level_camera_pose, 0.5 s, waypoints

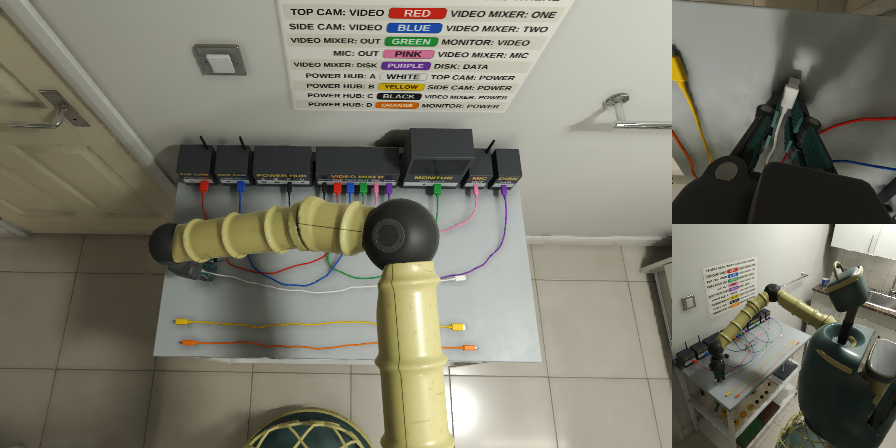R -330 1096 263, 0 100 1, 24 -1 97, 16. Base. Camera 1119, 0 94 33, 100 0 0
R418774316500600501524499597016 B500500500

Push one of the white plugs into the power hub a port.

R422758320500600501567499574000
